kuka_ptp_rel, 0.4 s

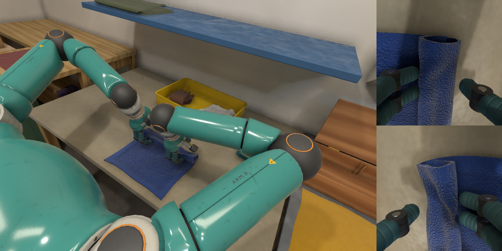R joints 126 59 -81 131 72 -88 -77, 473 -76 838, 46 -1 -89, -89 0 -46, 42, tips 0 -30 146, 12 29 147, -12 29 147. L joints 133 59 -89 131 -106 81 103, 472 71 839, 45 -1 -89, 89 -1 45, 42, tips 0 30 145, 12 -29 147, -12 -29 147. Torso joints 315. Base. Camera 55 -318 1342, 68 38 -62, 55 -83 10

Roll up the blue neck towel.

R: PTP_REL {A1 1.70, A2 0.99, A3 2.48, A4 -3.32, A5 6.44, A6 -0.22, A7 -4.49}
R: GRIP(42.5)
L: PTP_REL {A1 1.56, A2 0.85, A3 2.41, A4 -3.72, A5 6.76, A6 0.67, A7 -5.43}
L: GRIP(42.5)
